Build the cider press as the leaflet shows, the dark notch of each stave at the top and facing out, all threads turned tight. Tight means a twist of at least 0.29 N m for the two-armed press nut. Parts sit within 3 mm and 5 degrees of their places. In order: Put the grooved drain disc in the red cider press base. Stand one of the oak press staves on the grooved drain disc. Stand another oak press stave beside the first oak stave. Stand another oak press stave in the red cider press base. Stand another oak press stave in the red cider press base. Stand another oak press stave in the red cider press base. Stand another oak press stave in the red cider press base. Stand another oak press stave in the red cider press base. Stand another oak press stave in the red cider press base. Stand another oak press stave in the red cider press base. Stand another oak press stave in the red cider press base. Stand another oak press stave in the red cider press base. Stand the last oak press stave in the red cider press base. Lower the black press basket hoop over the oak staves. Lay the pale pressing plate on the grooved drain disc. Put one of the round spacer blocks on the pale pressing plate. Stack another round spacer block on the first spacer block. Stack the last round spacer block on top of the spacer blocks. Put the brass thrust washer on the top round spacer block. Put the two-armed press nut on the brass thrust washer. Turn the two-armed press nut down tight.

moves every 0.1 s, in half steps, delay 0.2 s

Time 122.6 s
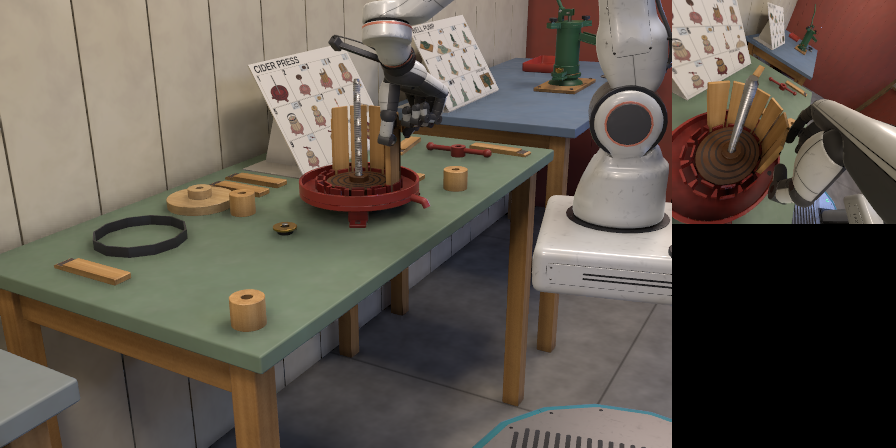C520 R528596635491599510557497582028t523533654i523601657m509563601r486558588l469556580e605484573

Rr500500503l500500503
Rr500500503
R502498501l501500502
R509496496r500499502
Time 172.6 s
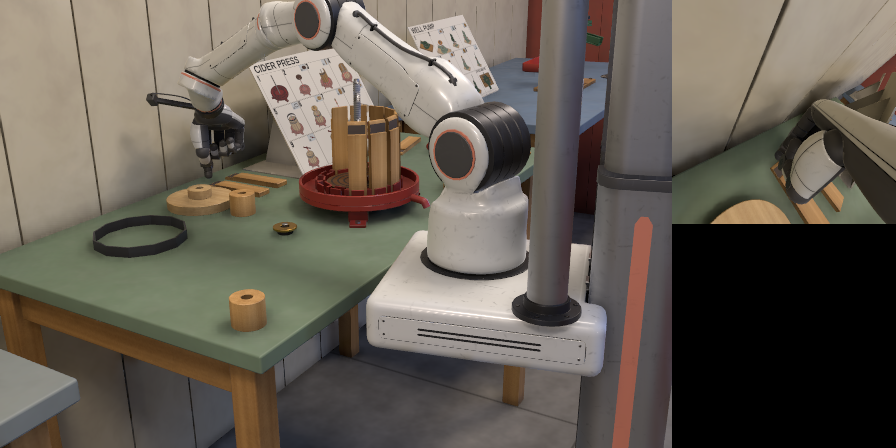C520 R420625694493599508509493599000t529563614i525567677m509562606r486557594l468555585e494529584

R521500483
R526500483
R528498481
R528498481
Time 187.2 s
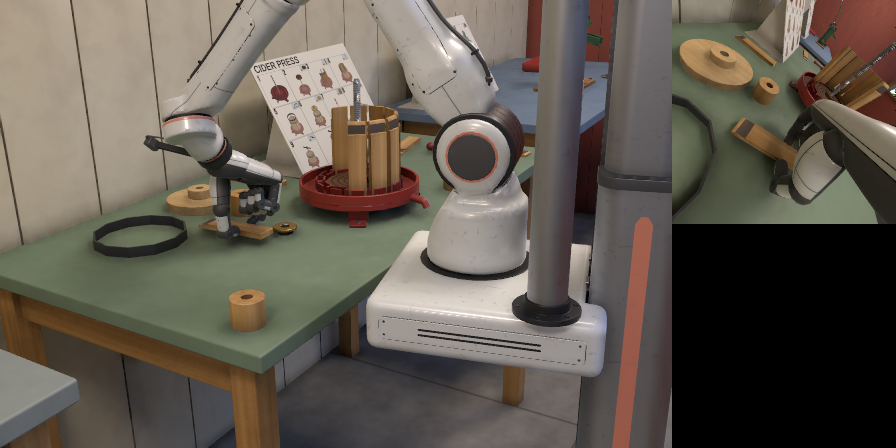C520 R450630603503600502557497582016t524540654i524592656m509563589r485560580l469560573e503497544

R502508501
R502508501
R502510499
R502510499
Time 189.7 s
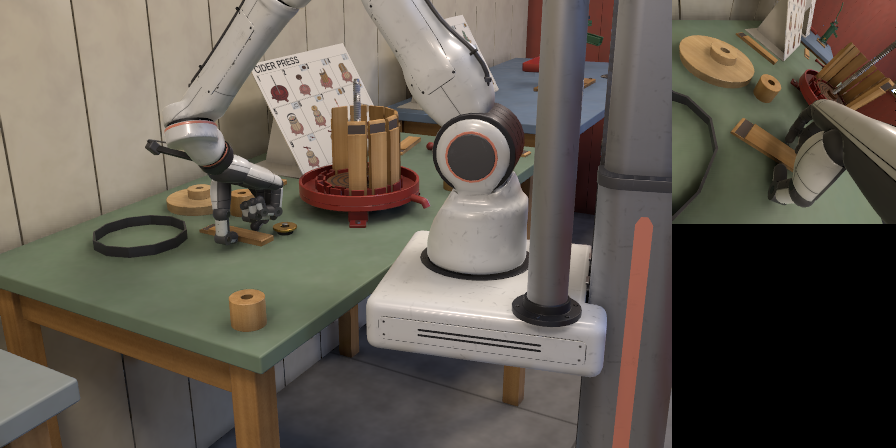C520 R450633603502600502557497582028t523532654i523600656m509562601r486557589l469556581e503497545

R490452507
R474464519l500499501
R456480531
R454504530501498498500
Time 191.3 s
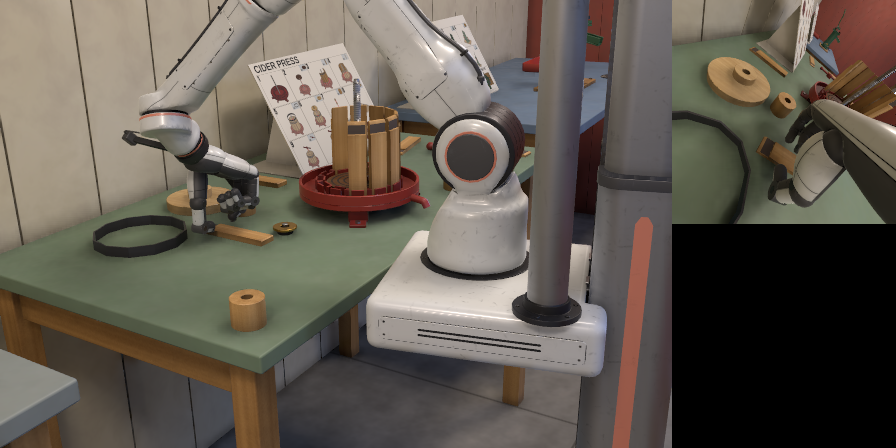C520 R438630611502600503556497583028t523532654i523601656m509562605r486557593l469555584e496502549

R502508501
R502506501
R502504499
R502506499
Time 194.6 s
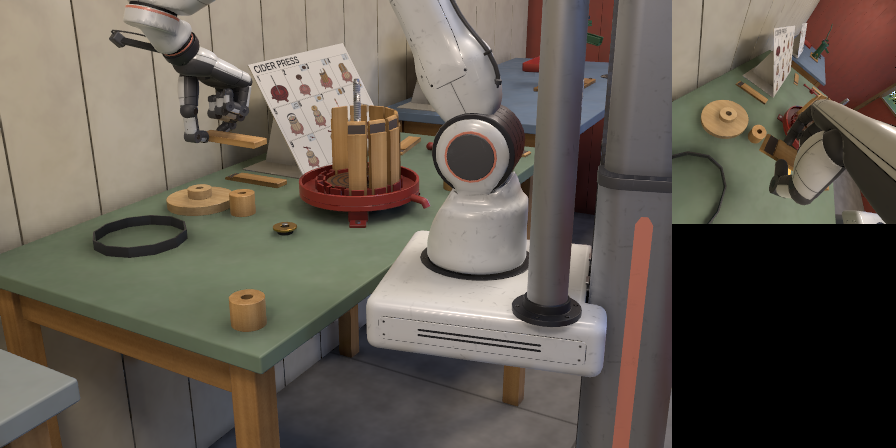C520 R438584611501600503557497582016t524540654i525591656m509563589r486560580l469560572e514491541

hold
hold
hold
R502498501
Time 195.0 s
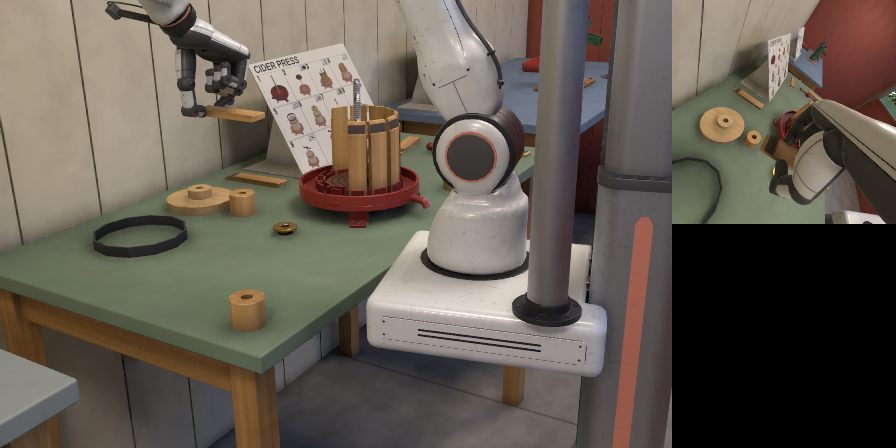C520 R438574611502600502557497582016t524540654i525591656m509563589r486560580l469560572e516490541

B499498500
B498491500
B496481500
B493470501
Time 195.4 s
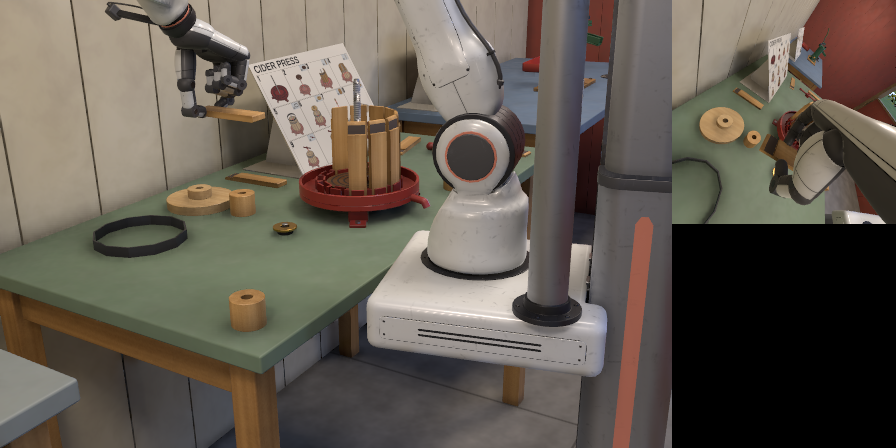C520 R438574611502600503557497582016t524540654i525591656m509563589r486560580l469560572e516490541

B491461501
B489453501
B488447500
B486442500
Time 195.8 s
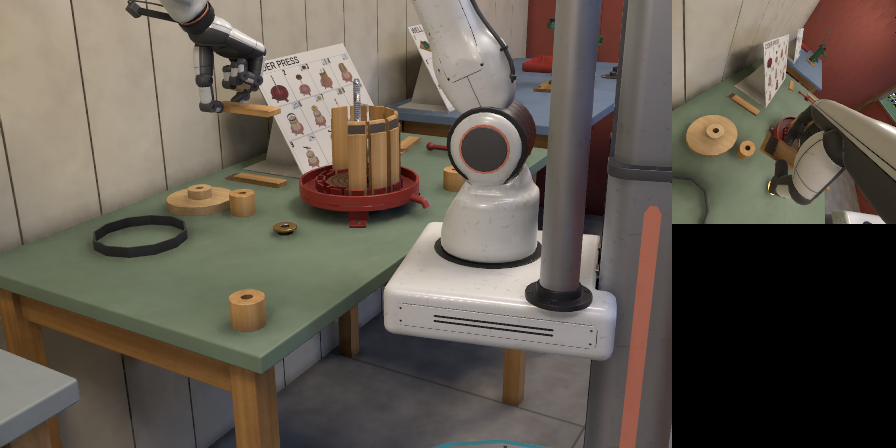C520 R446574623502600503557497582016t524540654i525591656m509563589r486560580l469560572e522490551

B485437501
B485435501
B485434501
B485436501
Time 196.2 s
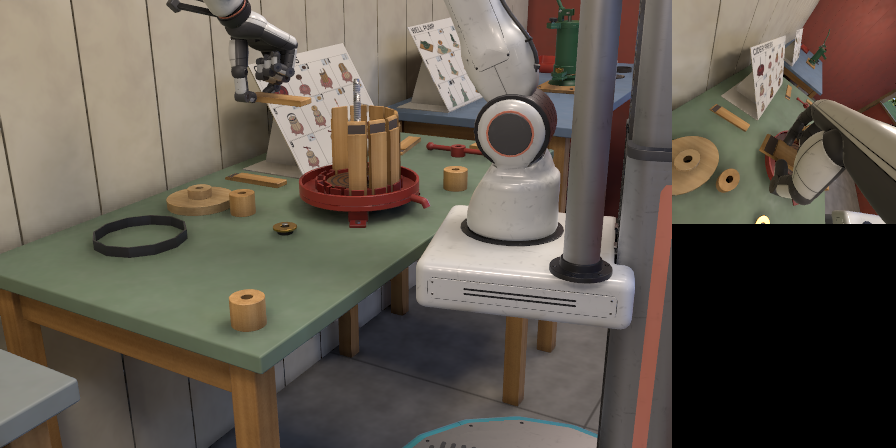C520 R458574642502600503557497582016t524540654i525591656m509563589r486560580l469560572e536490572

B485438501
B486442501
B487447501
B489454500
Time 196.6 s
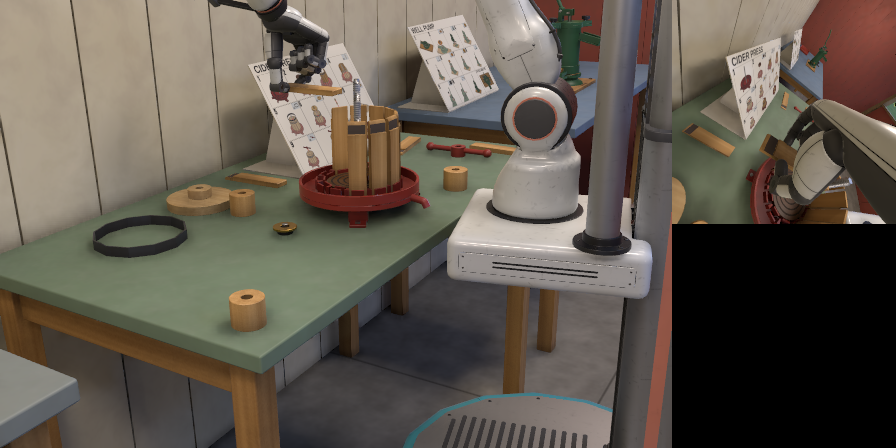C520 R476574669502600502556497582016t524540654i525591656m509563589r486560580l469560572e552490597

B491462500
B494472501
B496481501
B498491500
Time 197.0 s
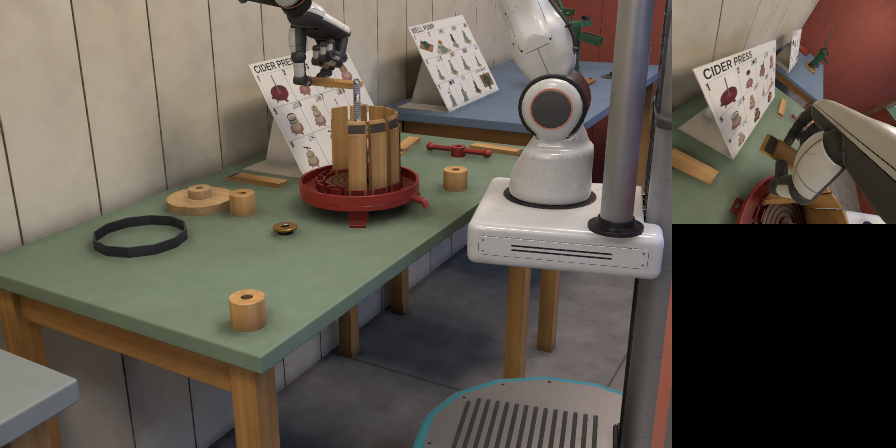C520 R485574684501600502556497583016t524540654i525591656m509563589r486560580l469560572e563490614

hold
hold
hold
hold
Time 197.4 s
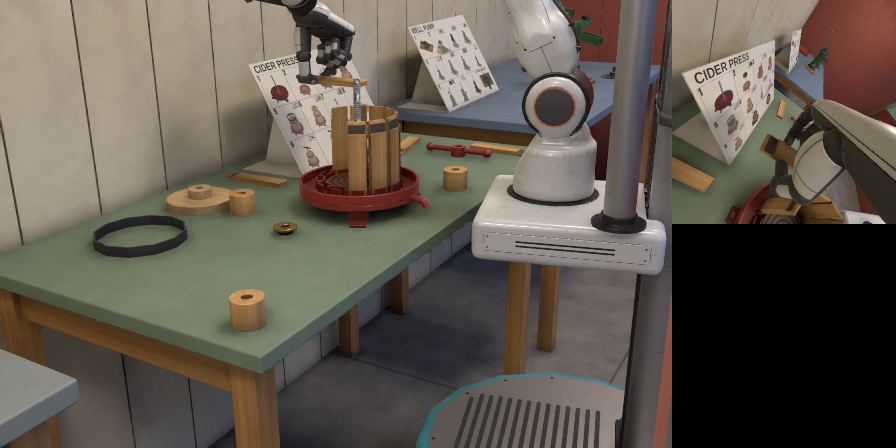C520 R488574688502600502556497583016t524540654i525591656m509563589r486560580l469560572e566490619

R502478499500502500500
R506456495499508504500
R514440481495524511500
R522440467491542518500
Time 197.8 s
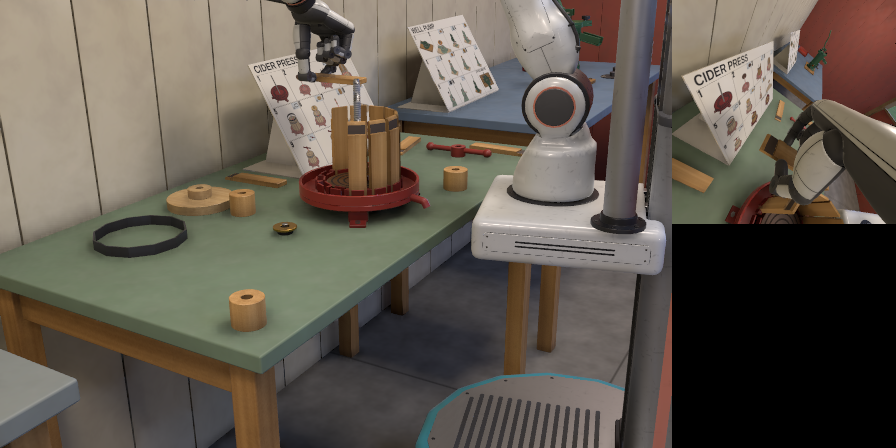C520 R488571688501600503557497582016t524540654i525591656m509563589r486560580l469560572e566490618

R529446450488560521500
R534456439485574523500
R537470431484580520500
R538480428482584513500
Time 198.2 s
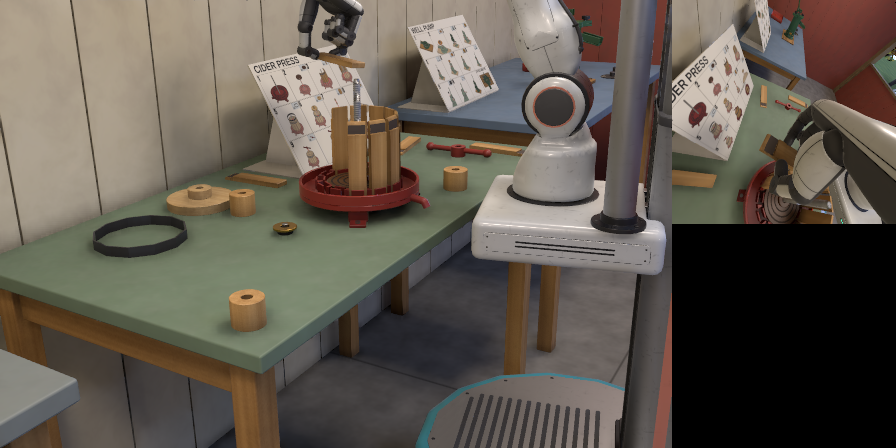C520 R491561681489599499578509562016t524540654i525591656m509563589r486560580l469560572e570488617

R534488426481584507500
R532492426482584499500
R532498426480584490500
R529504427480582484500
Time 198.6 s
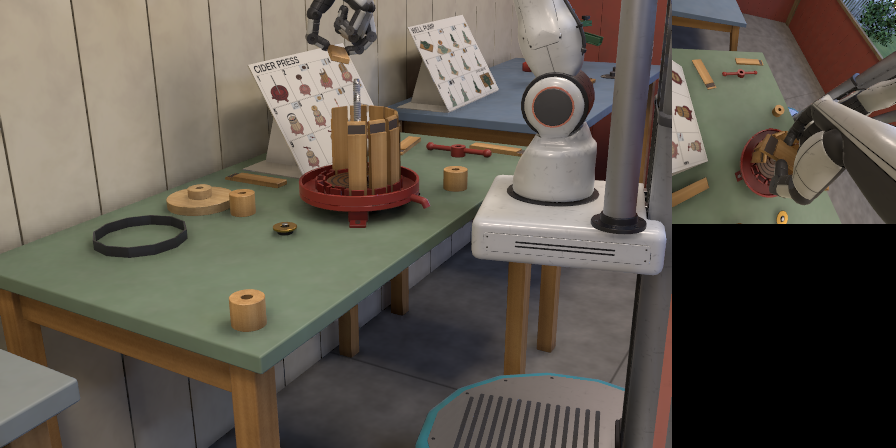C520 R498555663475597501597525497016t524540654i525591656m509563589r486560580l469560572e574487616

R522516438481570478500
R519526449483556474500
R511538468484536475500
R506542485487518480500
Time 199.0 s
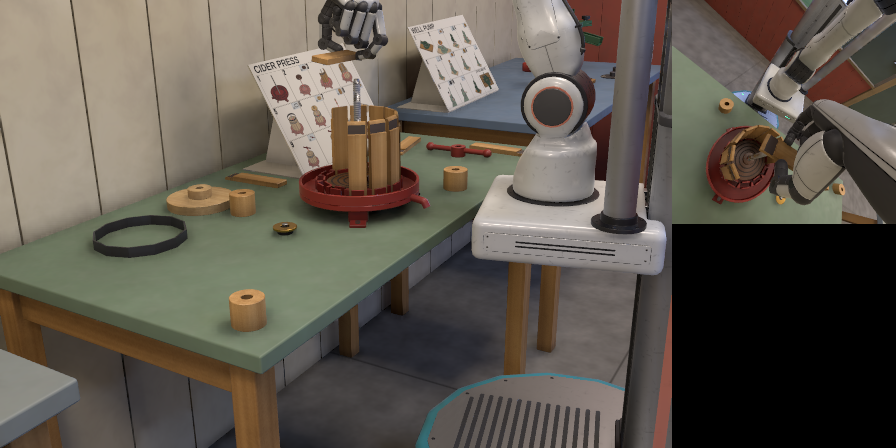C520 R503556650485599501584513447016t524540654i525591656m509563589r486560580l469560572e574487617

R504528495
hold
hold
hold
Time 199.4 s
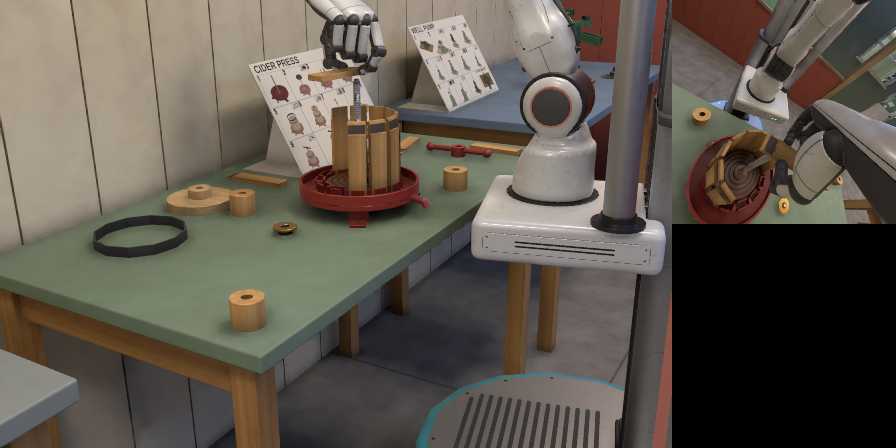C520 R505564645499600495574497433016t524540654i525591656m509563589r486560580l469560572e568490621

R500508500498502499500t502514495i502487495m500501500r499501499
R501516498t502512496i502488496
R501518498t502511496i502489496
R501514498t501510497i501490497
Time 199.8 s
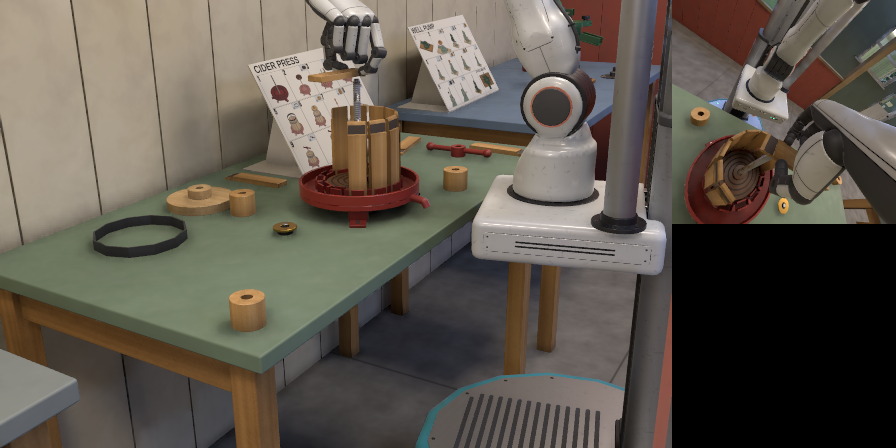C520 R504565645499600494573496432016t524540654i525591656m509564589r486560580l469560572e568490621

Ri501491497
Rt501509497
hold
Ri501492497
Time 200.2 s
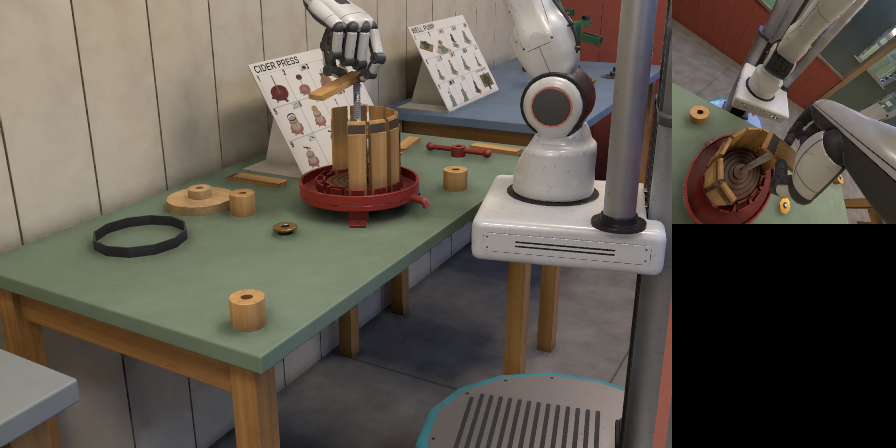C520 R504567645499600494573496432017t524540654i524591656m509564589r485561579l469560572e567490621

Rt501508498i501493498
Rt501506499i501495499
Rt501504499i501496499
hold
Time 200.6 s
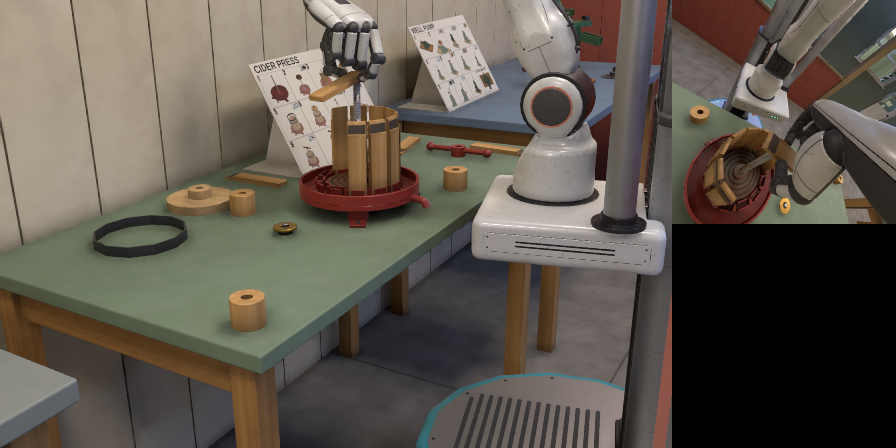C520 R504567645499600494573496432017t524540654i524591656m509564589r485561579l469560572e567490621

R502504501t501503500i500497499
R501506498m500500502r500500501l501499501
R501508498t500502500m500499503r500500502l501499502
R501512498i500498499m500499503r500499503l501498503
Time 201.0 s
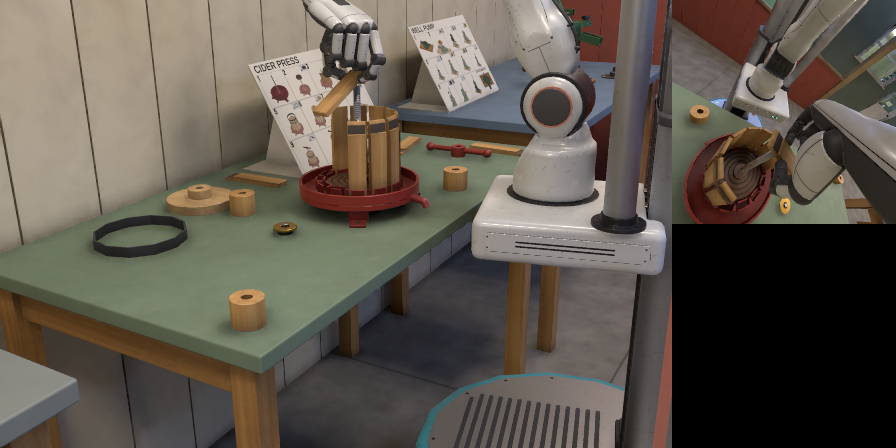C520 R504568645499600494573496432018t525539654i524592657m509564589r485561579l469560572e567490621

R501518498m500499503
R502520499m500499503r500499502l501499502
R502520501r500500502
R502518501m500500502r500500502l501500502
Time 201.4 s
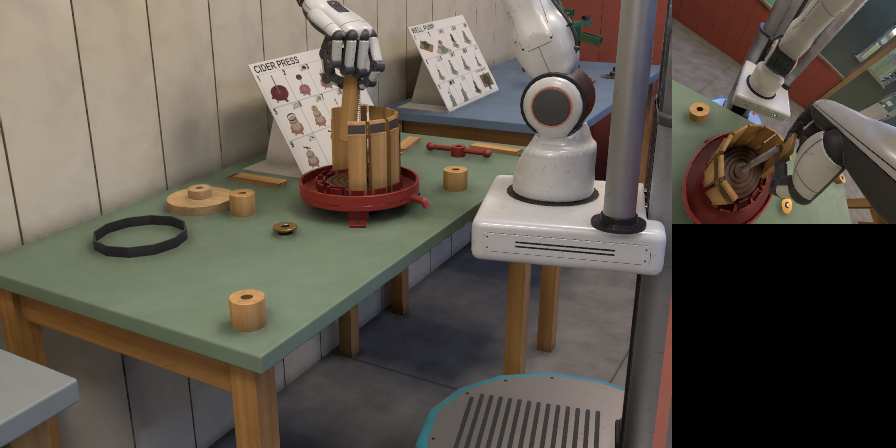C520 R504571644499600494573496432017t524539655i524592657m509563593r486559583l469558575e567490621

R502514501
Rm500500501
Rm500500501
Rr500499501
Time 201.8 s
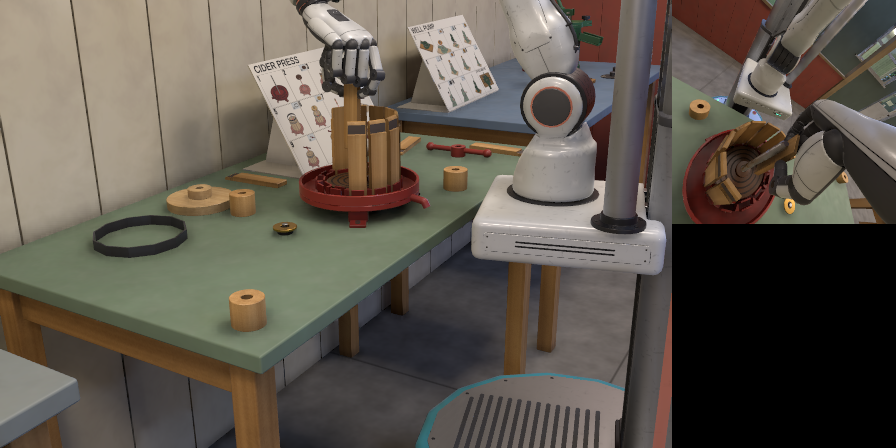C520 R504575644499600494573496432017t524539655i524592657m509563595r486559585l470558577e566491622

R502500499l500499501
hold
hold
R491502487502500499500t501504499m500500501l501500500
R477508472506500495500t501506498i501495498m500500499r500501498l501501498
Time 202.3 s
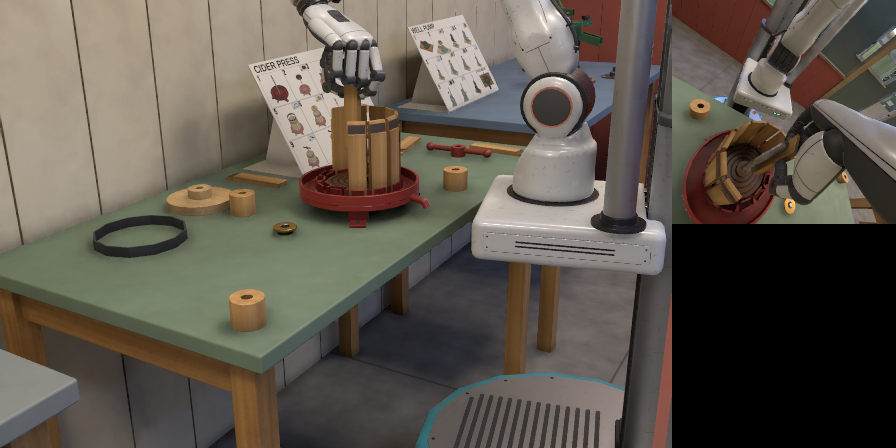C520 R504575644499600494573496432017t524539655i524592657m509563596r486558586l469557578e566491622

R466514459509502492500i501494498m500501496r500501497l501501497
R461516453510500493500t500506498i501493498m500500496r500501496l501501497
R464516450507492496500m500500496r500501496l500501497
R471516448504486499500m500501497
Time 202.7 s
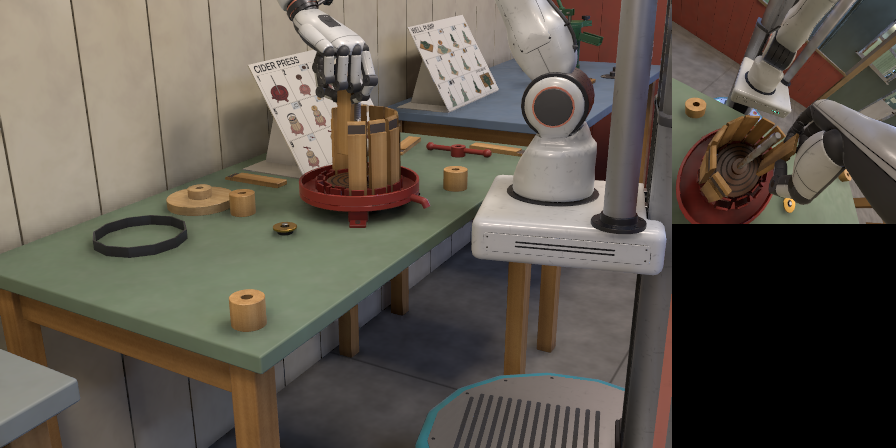C520 R499577639503600497573496431017t525540654i524592656m509563595r486559584l469558576e562492621

R482520453504484499500m500501497r499502498l500501498
R492526464505484497500
R500530479507488496500
R506530493507492496500
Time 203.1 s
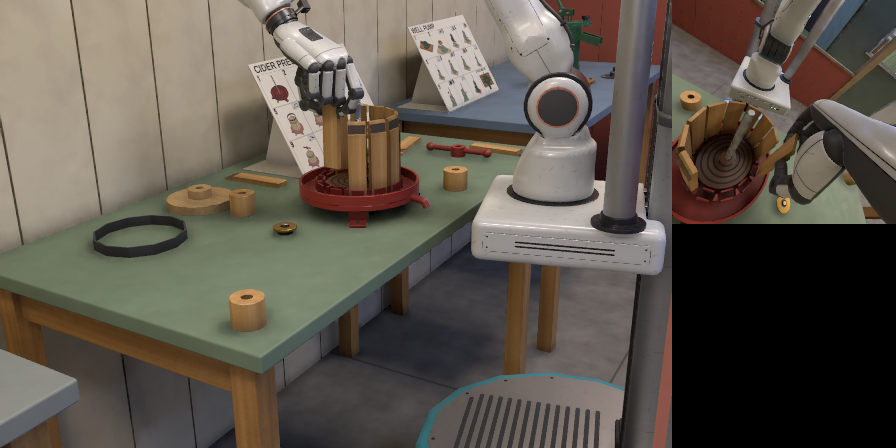C520 R493582629507600503578497438017t524539655i524592657m509564590r486560581l469559573e555495617

R508530502506496495500
R507526506505500497500
R505514504
R504502501
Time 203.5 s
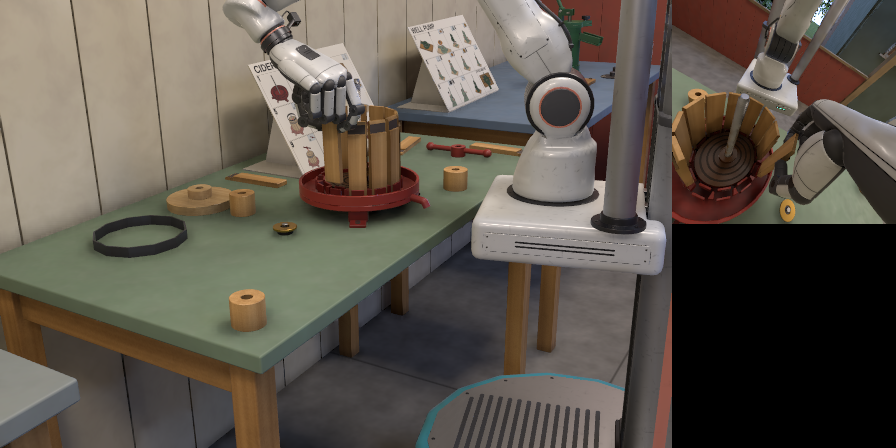C520 R493589627511599509582497443017t524540655i524592657m509564589r485561580l469559573e552497615

hold
hold
hold
R504496501503498497500
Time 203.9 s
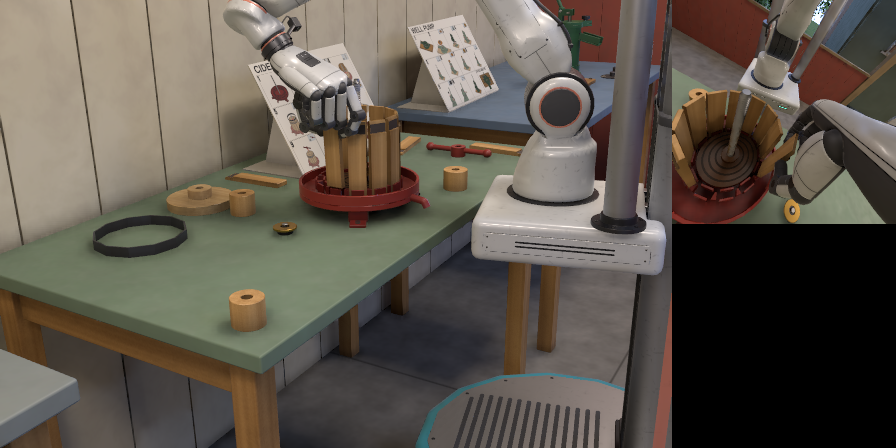C520 R493591627511599511582497443017t524539655i524592657m509564589r485561580l469559573e552497615

R503496503506498495500
R502498501504500495500
R502502501
R502506501
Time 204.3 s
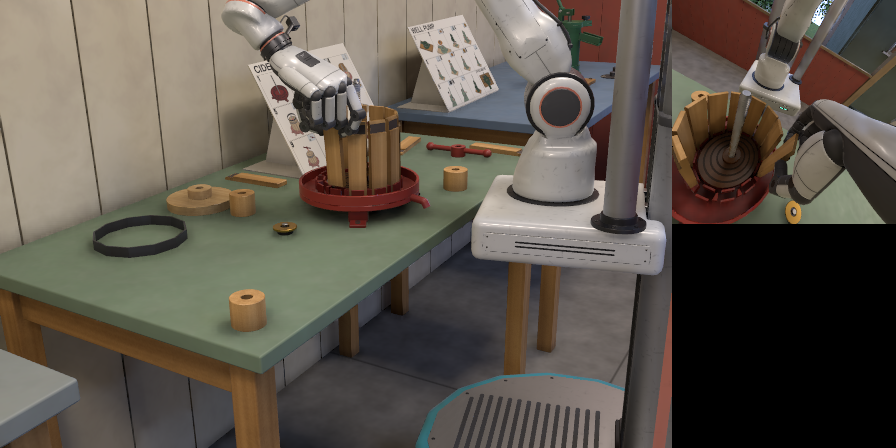C520 R494590628513598512582497443017t524539655i524592657m509564589r485561580l469559573e551497615

R502508501
R504508501
R503508503499500502500
R503508503497500503500
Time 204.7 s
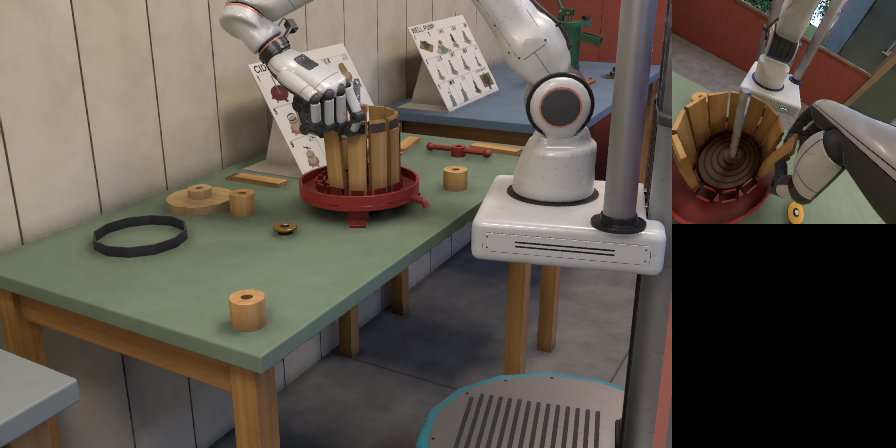C520 R493592628514598513582496443017t524539655i524592657m509564589r485561580l469559573e550498615

R505508504
R505504504498500501500
hold
hold
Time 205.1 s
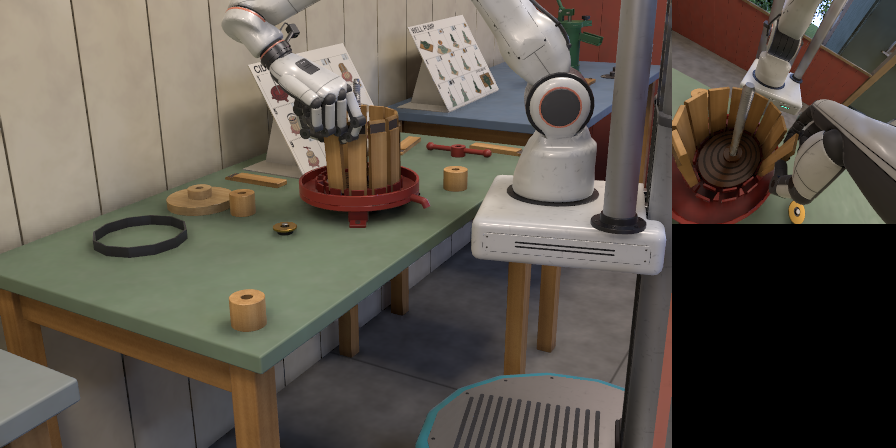C520 R494594628513598512582496443017t524540655i524592657m509564589r485561580l469559573e550498616

hold
R502500499t500503499i500497499
Rt500499500i500499500
R502502501i500501500
R502502501t500499500i500502500
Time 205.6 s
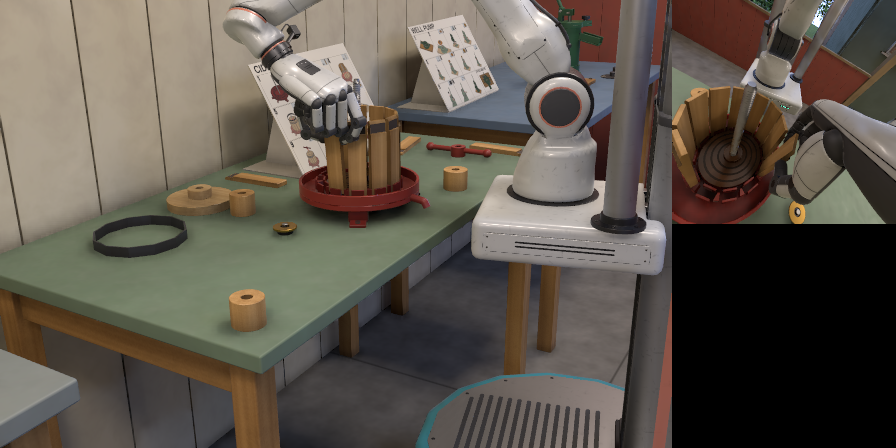C520 R494594628513599511582496443017t524539655i524592657m509564589r485561580l469559573e550498616

R501502498t500498500i500503500
Rt500497500i500503499
R501498498t499493501i499507499m500499506r500499502l501498503
Rt499496500m500499508r501495505l501496505
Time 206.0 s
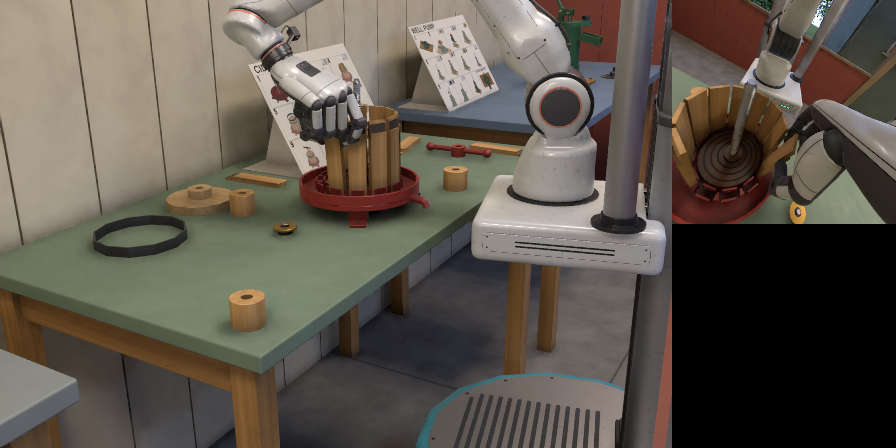C520 R494595628513599511582496443020t524537655i524594657m509564589r485561580l469559573e549498616

Rm500499508r500497509l500499506
Rm500500508r500499505l500499504
Rm500499508r500500504l501500502
Rr500500503l501500502
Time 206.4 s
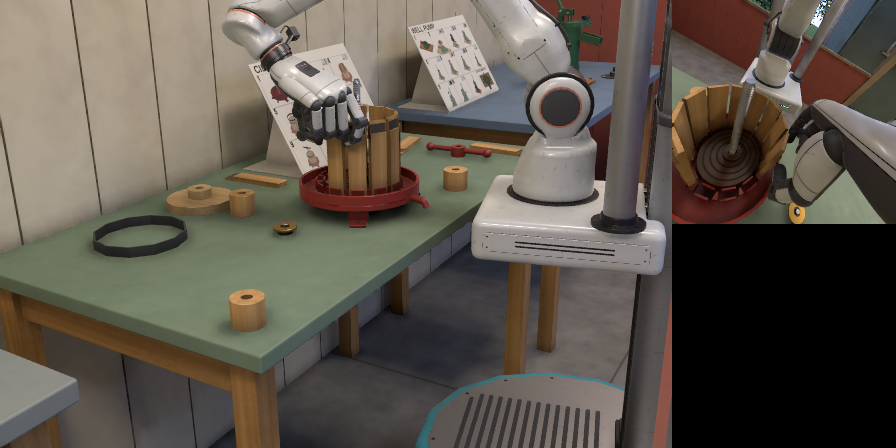C520 R494595628513599511582496443028t523532655i523601656m509563597r486557585l469556577e549498616

Rl501500502
Rm500500501r500500503l500500502
Rm500500501r500500503l500500502
Rr500500503l500500502
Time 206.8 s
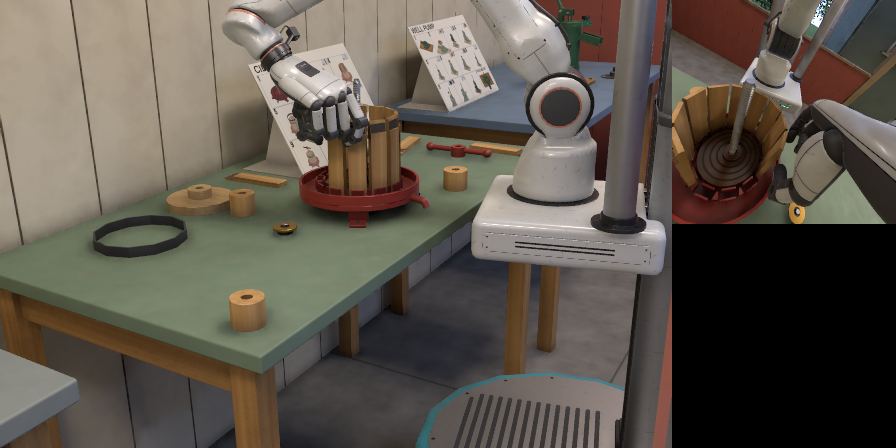C520 R494595628513599511582496443028t523532655i523601656m509562604r486557590l469556580e549498616

Rl501500502
Rl501500502
Rl501499502
hold
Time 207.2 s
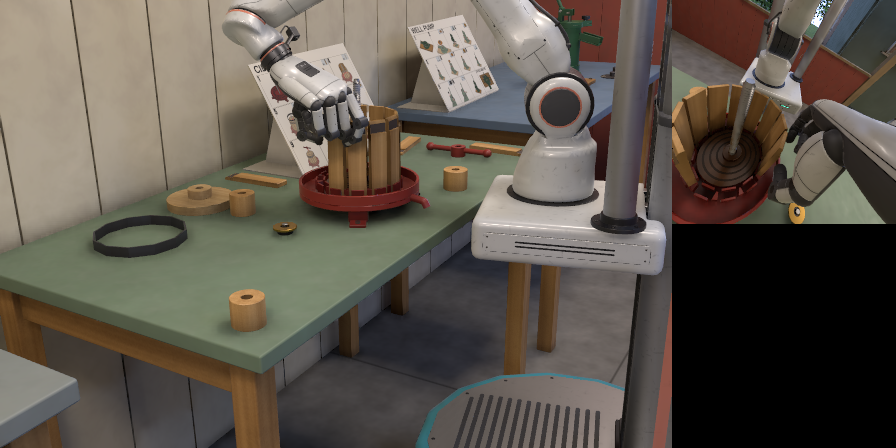C520 R494595628513599511582496443028t523532655i523601656m509562605r486557594l470556583e549498616

R498498493
R494494486500498500500
R492488483
R492482483
R492472483
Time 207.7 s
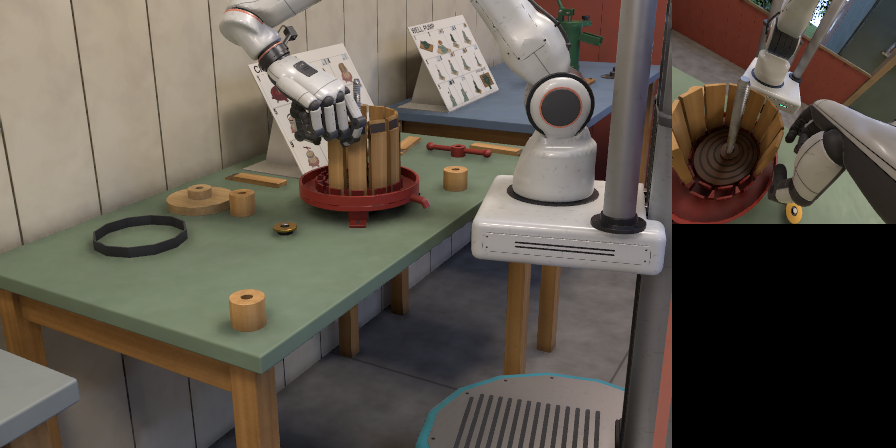C520 R492594626513599511583496444028t523532655i523601656m509562605r486557594l470555585e549499615

R492460485499500502500
R489446488499496502500
R487438496501490504500
R481446515501474511500
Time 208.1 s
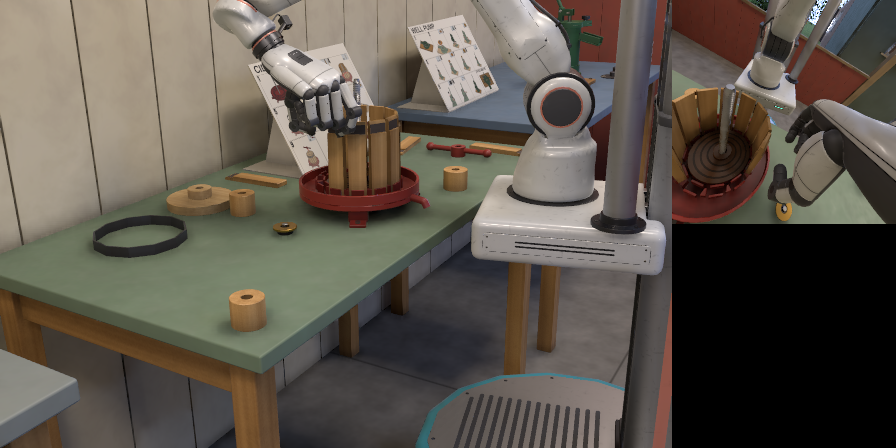C520 R490587622512599511583496444028t523532655i523601656m509562605r486557594l470555585e549498614

R474464538499454516500
R468486560502436515500
R464500573502424513500
R461514576502418507500
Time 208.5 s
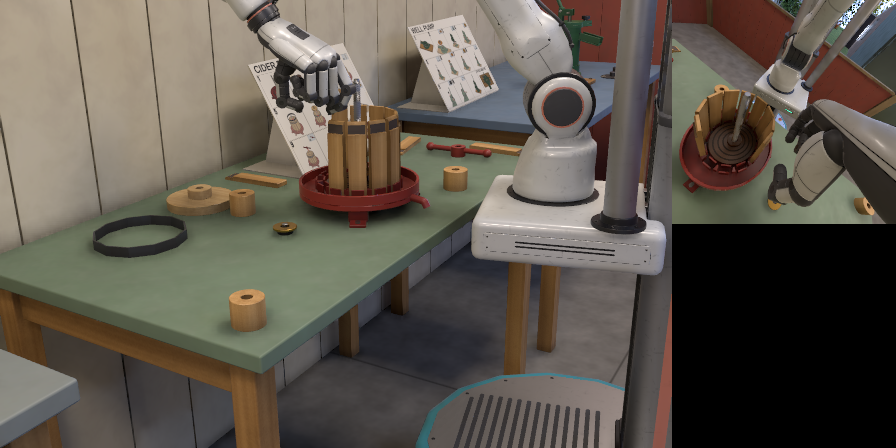C520 R484578627499599512594505467028t523532655i523601656m509562605r486557594l470555585e551497612

R461524578504416499500
R462532574506418493500
R462534574505418489500
R464538573505418483500
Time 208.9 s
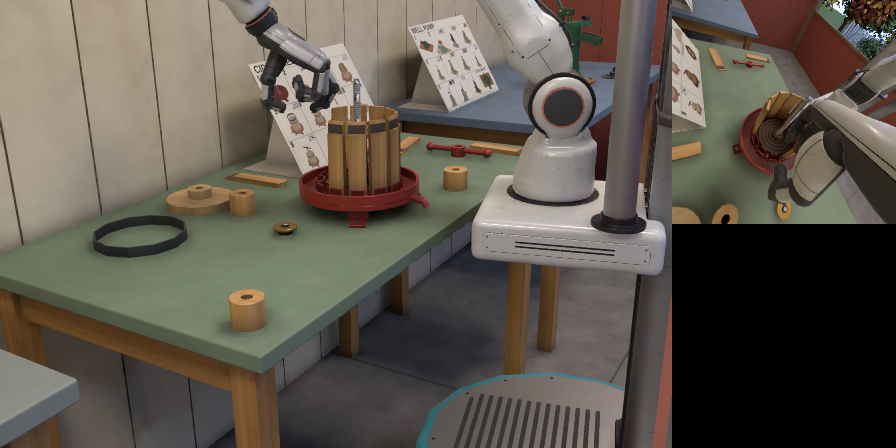C520 R476581642490599509598508519028t523532655i523601656m509562605r486557594l470555585e551496611

R463540569506420479500
R465540565509422476500
R465538563510422474500
R465542563509422469500
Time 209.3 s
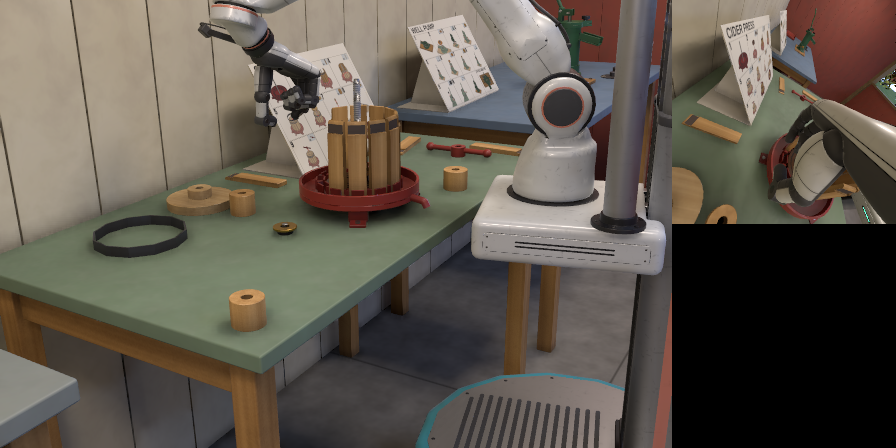C520 R468590659500600507564495577028t523532655i523601656m509562605r486557594l470555585e548498612

R463542562508424467500
R466544561510426465500
R468546561511426463500
R470548560511428463500
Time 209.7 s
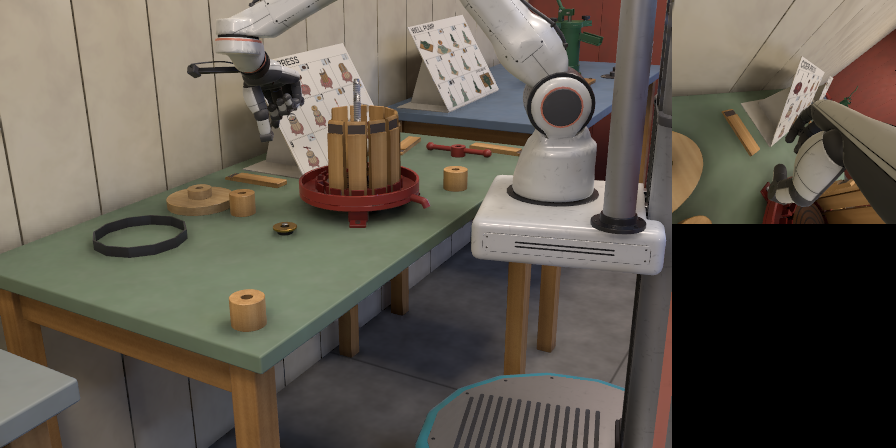C520 R461599673519597517508482598028t523532655i523601656m509562605r486557594l470555585e545501614

R471550563511426462500
R473556565509428461500
R476560568509430461500
R483570572508436465500
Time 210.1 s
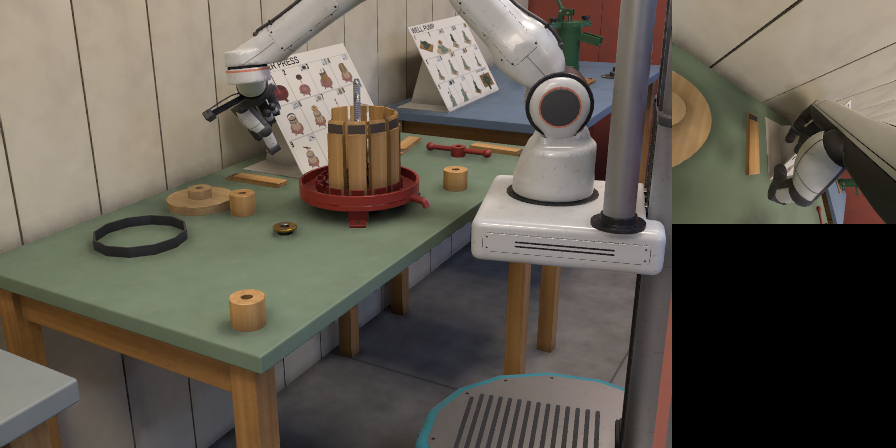C520 R455609688534586537451483586028t523532655i523601656m509562605r486557594l470555585e541505618

R493572567506446473500
R503560549503466484500
R507544527501484496500
R505524510
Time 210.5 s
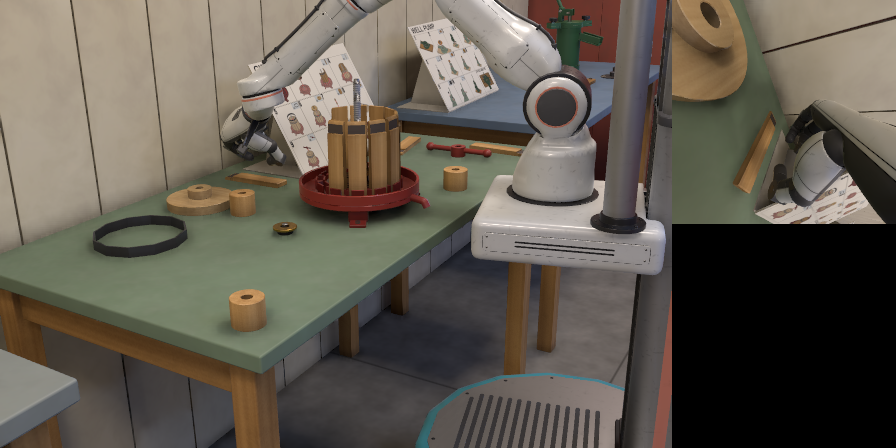C520 R452623704536575556418498557028t523532655i523601656m509562605r486557594l470555585e537510625

R505510504499496502500
hold
hold
R500506500502502501500
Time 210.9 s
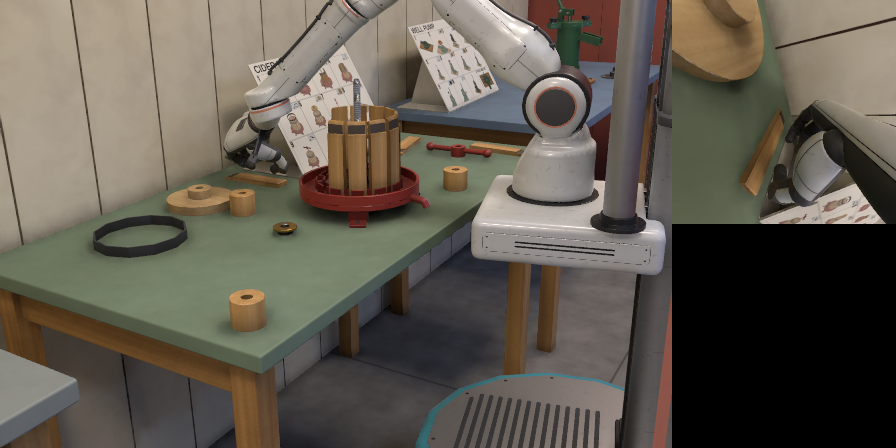C520 R452628706534575557415498553028t523532655i523601656m509562605r486557594l470555585e536512628

R499514502
R499518498
R496512493
R492506485
